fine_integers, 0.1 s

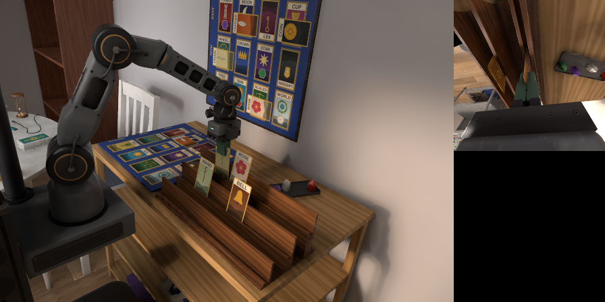R 481 -135 178, 0 0 -100, 100 0 0, 0. Base. Camera -162 -832 635, 62 65 -44, 75 -66 6
48131,-13513,17790,22248,22139,13,0,0,0,0

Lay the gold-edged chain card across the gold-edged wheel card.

48139,-13506,18341,22225,22160,4,34,-10,-1,-6
